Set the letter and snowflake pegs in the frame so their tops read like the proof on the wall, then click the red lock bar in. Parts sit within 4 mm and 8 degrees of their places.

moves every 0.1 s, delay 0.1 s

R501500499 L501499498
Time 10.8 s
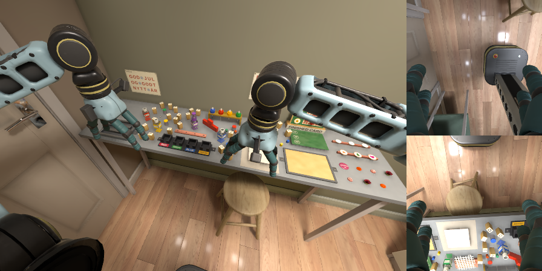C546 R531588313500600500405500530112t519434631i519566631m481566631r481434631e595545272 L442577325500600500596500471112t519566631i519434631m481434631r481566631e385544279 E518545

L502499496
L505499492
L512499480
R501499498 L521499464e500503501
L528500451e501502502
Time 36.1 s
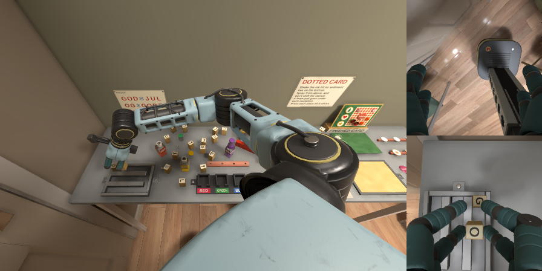C551 R418628323452588498497501600016t519484631i519516631m481518631r481482632e521574338 L415575223500600500569500572112t519566631i519434631m481434631r481566631e403540150 E454550

R494505503r500507497
Rm500492498r500508497
hold
Rm500491498
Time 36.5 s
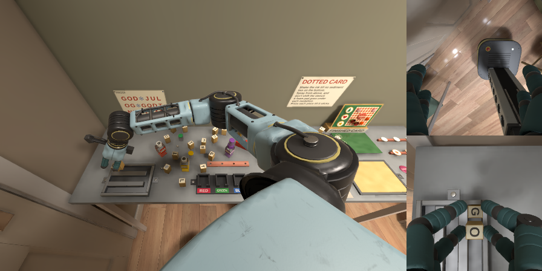C551 R415630324451587499498500600016t519484631i519516631m481518632r481482631e517575336 L415575223500600500569500572112t519566631i519434631m481434631r481566631e402540150 E454550

Rr500508497
R501500499m500491497r500509497
R501501499m500490497
R501503499500501501500
R500507499
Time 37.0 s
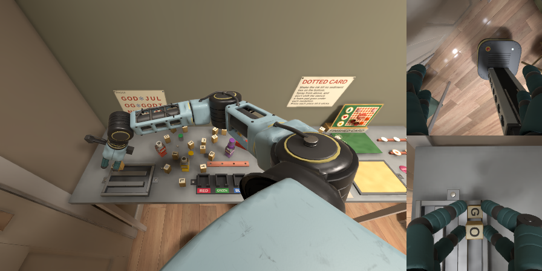C551 R415630324451587499498500600016t519484631i519516631m481518632r481482631e517575336 L415575223500600500569500572112t519566631i519434631m481434631r481566631e402540150 E454550

R500510499m500490496r500510497
R500513500m500489496
R499512500
R497509500m500489496
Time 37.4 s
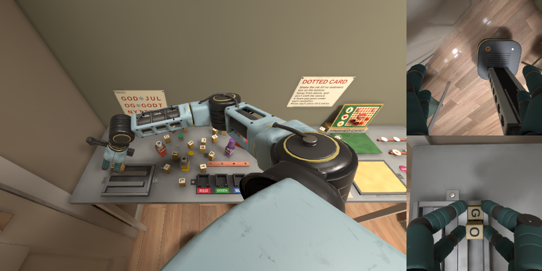C551 R414633324451587500499500600016t519484631i519516631m481518632r481482631e517576335 L415575223500600500569500572112t519566631i519434631m481434631r481566631e402540150 E454550

R496505499r500511496
R496502499m500488496
hold
Rr500512496
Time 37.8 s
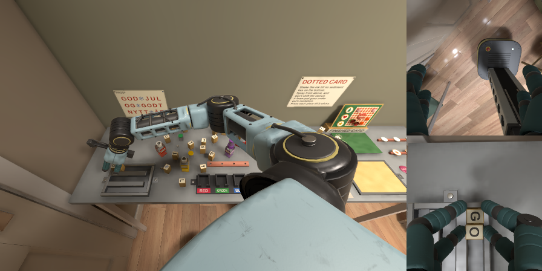C551 R413635324451587500499500600016t519484631i519516631m481518631r481482631e516578334 L415575223500600500569500572112t519566631i519434631m481434631r481566631e402540150 E454550

Rm500488495
Rm500487495
hold
Rr500513496
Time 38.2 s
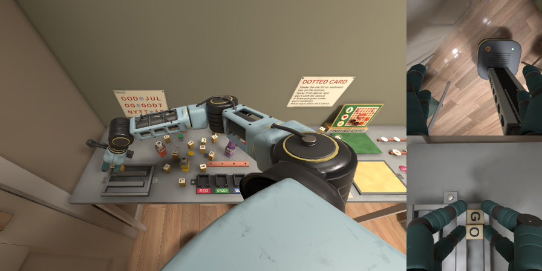C551 R412635324451587500499500600016t519484631i519516631m481517631r481482631e515578334 L415575223500600500569500572112t519566631i519434631m481434631r481566631e402540150 E454550

Rt500494500i500507500m500493496r500507496
Rt500492500i500508500m500496497r500504497
Rm500497497r500502497
Rm500497498r500501498
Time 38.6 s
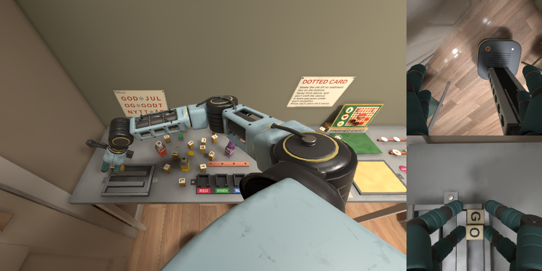C551 R412635324451587500499500600028t519478631i519521631m481518630r481482630e515578334 L415575223500600500569500572112t519566631i519434631m481434631r481566631e402540150 E454550

Rm500498498r500501498
Rm500499499r500500499
Rm500500499r500499500
Rm500501500r500499500
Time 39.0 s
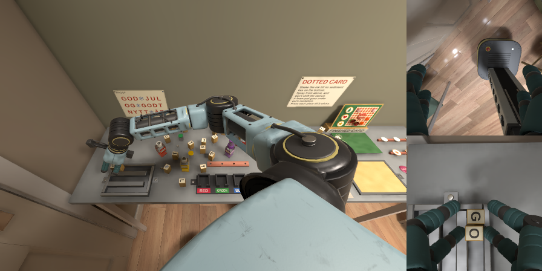C551 R412635324451587500499500600032t519476631i519524631m481519629r481481629e515578334 L415575223500600500569500572112t519566631i519434631m481434631r481566631e402540150 E454550

R501499500m500502501r500498501
Rm500503501r500497501
Rm500504502r500497502
R501498500r500497501
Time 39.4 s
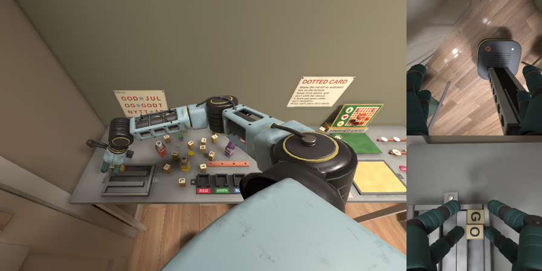C551 R412635324451587500499500600032t519476631i519524631m481521630r481479630e515578334 L415575223500600500569500572112t519566631i519434631m481434631r481566631e402540150 E454550

R501497500
R501494500
R502489501e500493503
R506481504500503500500e503489506
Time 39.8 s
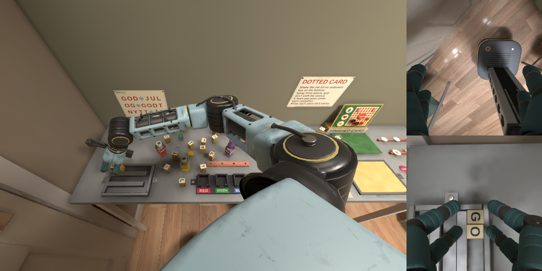C551 R412634324451587500499500600032t519476631i519524631m481523631r481476631e515577334 L415575223500600500569500572112t519566631i519434631m481434631r481566631e402540150 E454550

R513475510500508499500
R527478524500519499500
R541485539499530498500
R554493551499539498500
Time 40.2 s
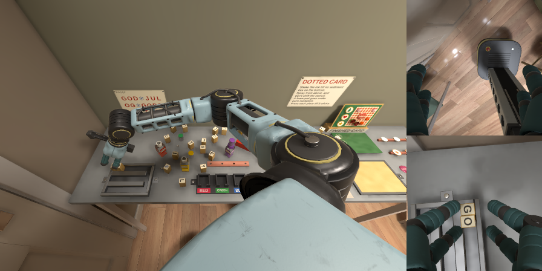C551 R417628329452587505510500599032t519476631i519524631m481523631r481476631e518574337 L415575223500600500569500572112t519566631i519434631m481434631r481566631e403540150 E454550

R561498558499544498500e543494510
R565499561499547498500e542493508
R566501561499548497500e539493505
R565503558498547497500e534495503
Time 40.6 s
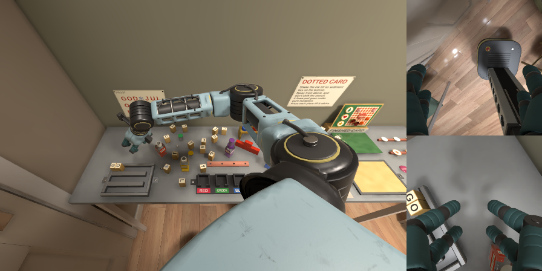C551 R435627347460588525554501584032t519476631i519524631m481523631r481476631e531572340 L415575223500600500569500572112t519566631i519434631m481434631r481566631e402540150 E454550

R560506553498543498500e528496501
R547508542499533498500
R532509528500522499500
R517507514500512499500
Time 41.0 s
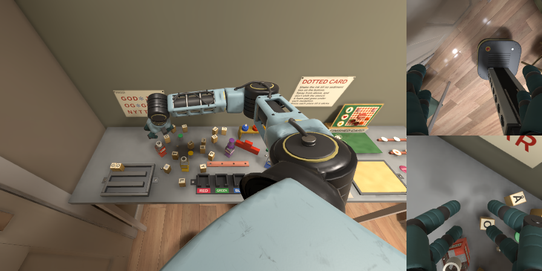C551 R453629363476590537585501553032t519476631i519524631m481523631r481476631e542571341 L415575223500600500569500572112t519566631i519434631m481434631r481566631e402540150 E454550

hold
hold
R501500500
hold
hold
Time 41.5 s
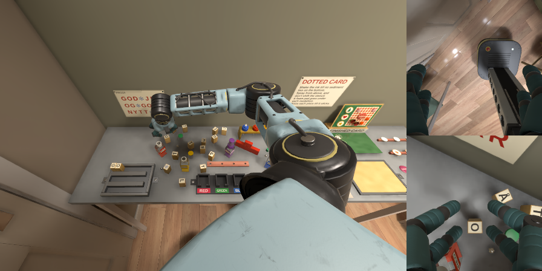C551 R456630366479590539588500547032t519476631i519524631m481523631r481476631e543571341 L415575223500600500569500572112t519566631i519434631m481434631r481566631e402540150 E454550

R501502500
R501506500
R501513500
R501518500
R501518499
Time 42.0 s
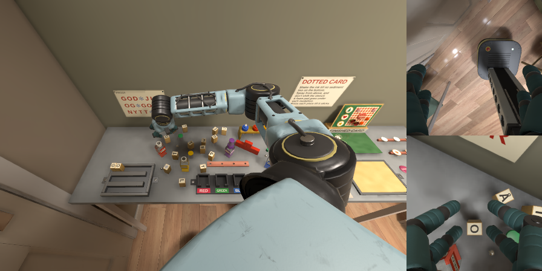C551 R456633366479590539588500547032t519476631i519524631m481523631r481476631e543572341 L415575223500600500569500572112t519566631i519434631m481434631r481566631e402540150 E454550

R500514499
hold
hold
hold
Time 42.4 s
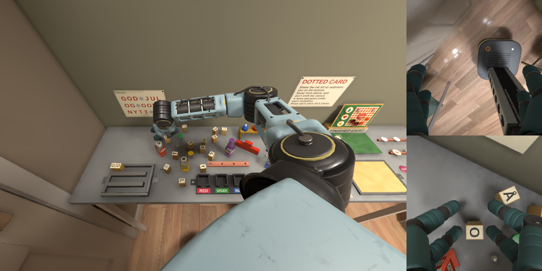C551 R456637366479590539588500547032t519476631i519524631m481523631r481476631e542574340 L415575223500600500569500572112t519566631i519434631m481434631r481566631e402540150 E454550

hold
Rt500505500i500495500m500495500r500505500
hold
Rt500505500i500495500m500495500
Rt500504500i500495500m500496500r500504500
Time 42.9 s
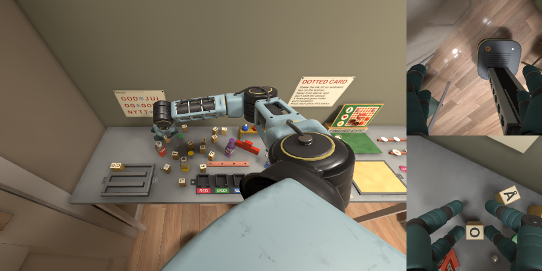C551 R456637366479590539588500547024t519480631i519520631m481520631r481480631e542574340 L415575223500600500569500572112t519566631i519434631m481434631r481566631e402540150 E454550

Rt500503499i500496499m500496499r500504499
Rt500505498i500492497m500491497r500509497
Ri500492497m500491497r500509497
R499494499500499500500t500505499i500492498m500489497r500510497
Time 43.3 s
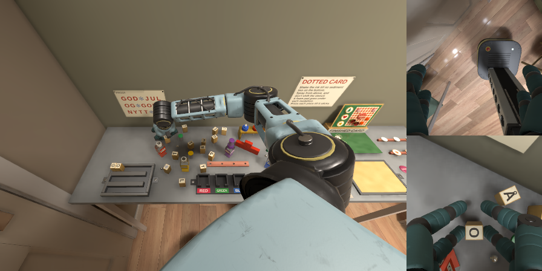C551 R456637366479590539588500547013t519485630i519514630m481518631r481482631e542574340 L415575223500600500569500572112t519566631i519434631m481434631r481566631e402540150 E454550

R494487496500496500500
R477470489501489500500i500498499m500490497
R458457481501481500500t500496502i500508503m500499500r500502501
R438453472502472501500t500495502i500508503e460487503
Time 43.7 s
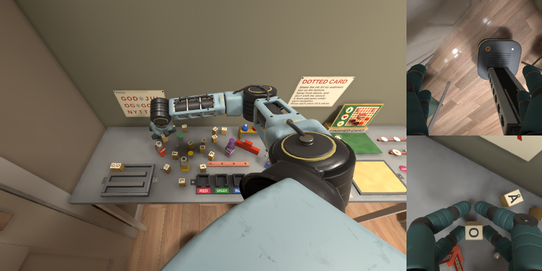C551 R452632364477590537585500552004t519489629i519508628m481517631r481482631e541573340 L415575223500600500569500572112t519566631i519434631m481434631r481566631e402540150 E454550

R426459464502466501500r500503500
R425473455502462502500r500505499
R431485446501461502500m500497499
R443494435501460503500r500505499e462502490
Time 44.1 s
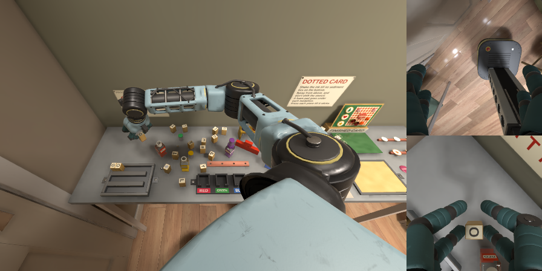C551 R430620353464589528561499579016t519484631i519516631m481518632r481481632e528569340 L415575223500600500569500572112t519566631i519434631m481434631r481566631e402540150 E454550

R455497425501460503500m500496499r500505499e468503490
R465500419501461503500m500495499r500506498e473503490
R472504418500463503500
R480516433500470502500m500494499
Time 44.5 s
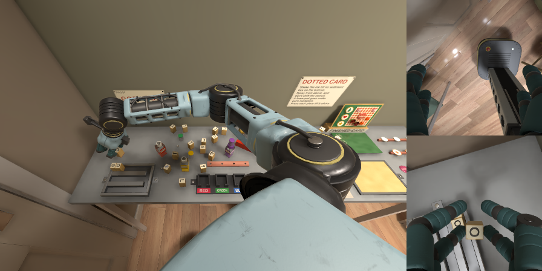C551 R414619330454588512523499597016t519484631i519516631m481519632r481482632e516570337 L415575223500600500569500572112t519566631i519434631m481434631r481566631e402540150 E454550

R487528451499479502500r500506498
R494531473499488501500m500493498
R499527487
R501517495m500492498
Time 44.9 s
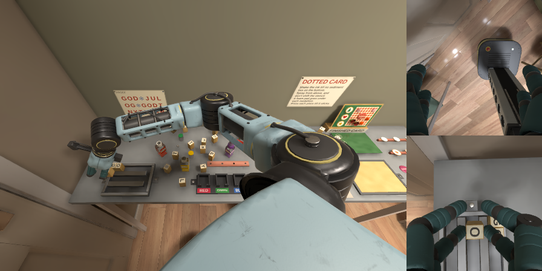C551 R410627314451587500500500600016t519484631i519516631m481519632r481483632e511574334 L415575223500600500569500572112t519566631i519434631m481434631r481566631e402540150 E454550

Rr500507498
Rm500492497
Rm500492497r500507497
Rm500491497
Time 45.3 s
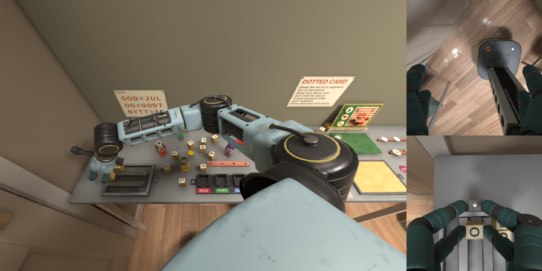C551 R410630313451587499499500600016t519484631i519516631m481518632r481482632e511576333 L415575223500600500569500572112t519566631i519434631m481434631r481566631e402540150 E454550

Rm500491497r500508497
hold
R502499500r500509497
R502499501m500490496
hold
Rr500510497
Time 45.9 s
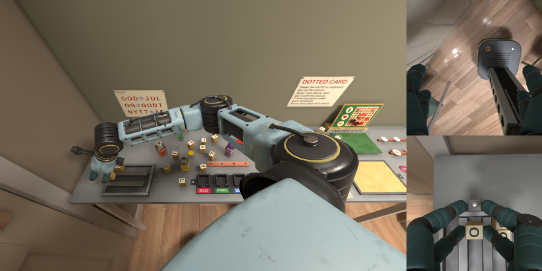C551 R410630314451587500499500600016t519484631i519516631m481517631r481482631e511576333 L415575223500600500569500572112t519566631i519434631m481434631r481566631e402540150 E454550

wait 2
Rm500490497r500511497
R501501500
R501504499500499501500m500489497
R501508499m500489496r500511496
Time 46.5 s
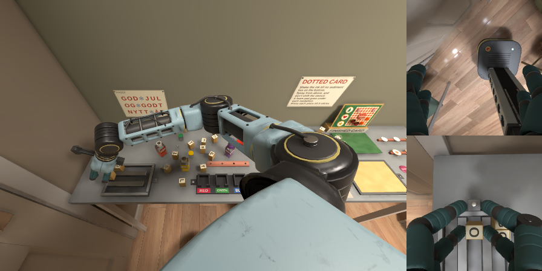C551 R410630314451587500499500600016t519484631i519516631m481518631r481482632e511576333 L415575223500600500569500572112t519566631i519434631m481434631r481566631e402540150 E454550

R501512499r500512496
R500513500m500488496
R498511500
R496507500
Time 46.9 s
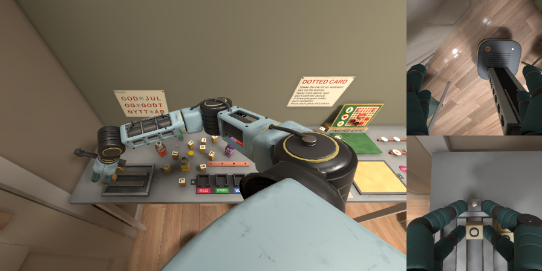C551 R409634314451587499498500600016t519484631i519516631m481517631r481482632e511578332 L415575223500600500569500572112t519566631i519434631m481434631r481566631e402540150 E454550

R496504500
R497501499m500487496r500513496
hold
Rr500513495
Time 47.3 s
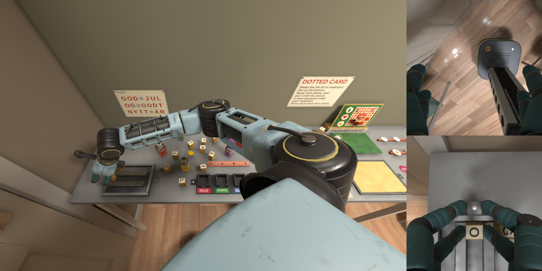C551 R408635314451587499498500600016t519484631i519516631m481518631r481483632e510579331 L415575223500600500569500572112t519566631i519434631m481434631r481566631e402540150 E454550

Rm500487495
Rm500486495
Rr500514495
hold
Rt500492500i500508500m500494496r500505496
Rm500495496r500504496
Rm500496496r500503496
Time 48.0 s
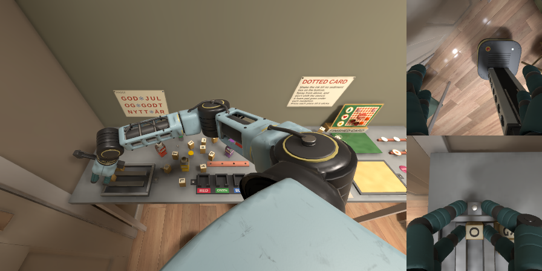C551 R408635314451587499498500600019t519482631i519517631m481518631r481482631e509579331 L415575223500600500569500572112t519566631i519434631m481434631r481566631e402540150 E454550

Rm500498497r500503497
Rm500499498r500502498
Rm500500499r500501499
Rr500499500
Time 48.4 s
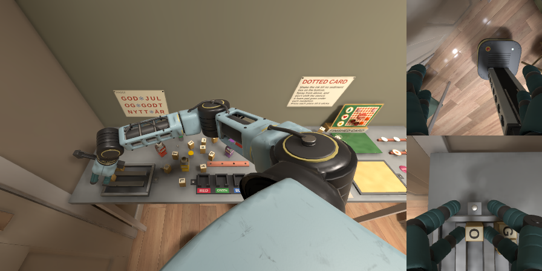C551 R408635314450587499498500600032t519476631i519524631m481519629r481482629e510579331 L415575223500600500569500572112t519566631i519434631m481434631r481566631e402540150 E454550

Rm500501501r500499501
R501499500m500502501r500498501
Rm500503502r500497502
R501498499m500503502r500497502
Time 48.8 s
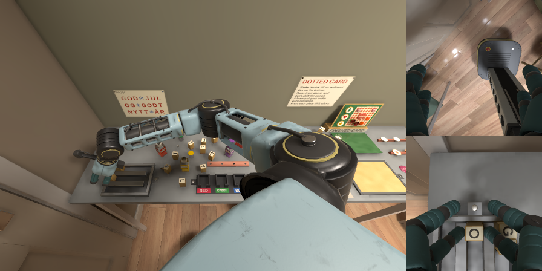C551 R408635314450587499498500600032t519476631i519524631m481520629r481480629e510579331 L415575223500600500569500572112t519566631i519434631m481434631r481566631e402540150 E454550

Rm500503502r500497502
R501496499m500502501r500498501
R501492500
R503480501500499500500e500489505
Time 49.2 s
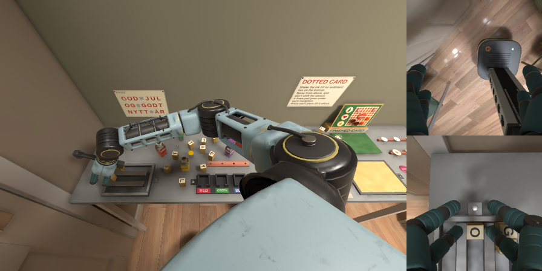C551 R408635313451587499498500600032t519476631i519524631m481523631r481477631e509579331 L415575223500600500569500572112t519566631i519434631m481434631r481566631e402540150 E454550

R506465503500497500500e503482509
R518457508500489499500
R535461515500477498500
R555472523501464497500
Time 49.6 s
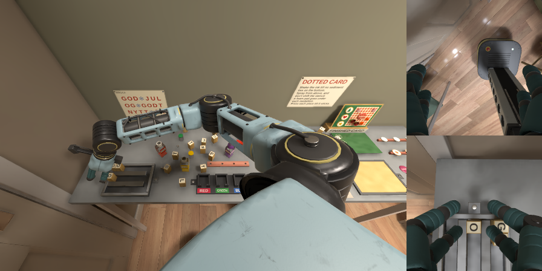C551 R409627314451587498495500600032t519476631i519524631m481523631r481476631e511575334 L415575223500600500569500572112t519566631i519434631m481434631r481566631e403540150 E454550

R570485529501453496500
R579493532502447496500
R583498533502444496500
R584499533502443496500
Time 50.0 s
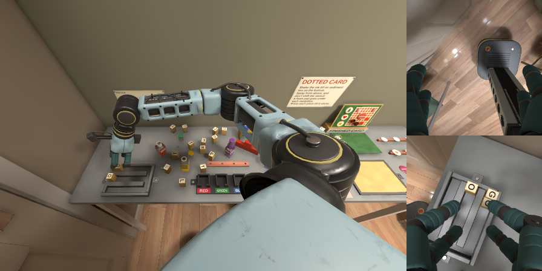C551 R428620322459589480454499589032t519476631i519524631m481523631r481476631e527570340 L415575223500600500569500572112t519566631i519434631m481434631r481566631e402540150 E454550

R585500534503443496500
R586500535503443497500
R588500536503443497500e534487501
R589500536504443498500
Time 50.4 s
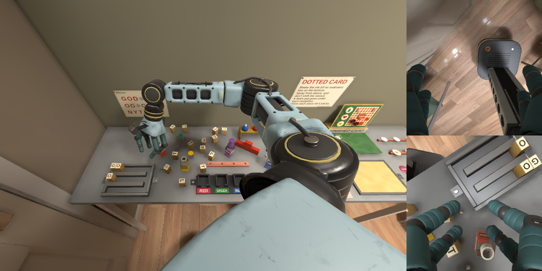C551 R454620332480591464411498546032t519476631i519524631m481523631r481476631e541568342 L415575223500600500569500572112t519566631i519434631m481434631r481566631e402540150 E454550

R589500537504443498500
R589501537504443499500
R589502539504443499500
R587509539504444500500
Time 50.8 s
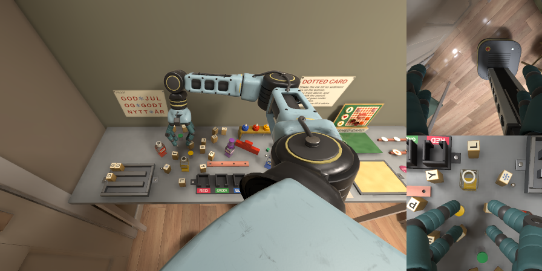C551 R482620344503593464401498487032t519476631i519524631m481523631r481476631e553564341 L415575223500600500569500572112t519566631i519434631m481434631r481566631e402540150 E454550

R584521538504446500500
R572528533504454500500
R553527524503466500500
R532520514502479500500
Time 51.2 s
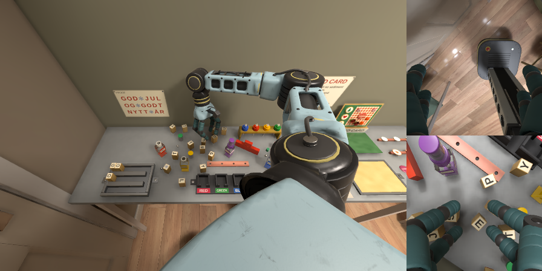C551 R508625357520595475424499435032t519476631i519524631m481523631r481476631e565561338 L415574223500600500569500572112t519566631i519434631m481434631r481566631e402540150 E454550

R516512506
hold
hold
hold
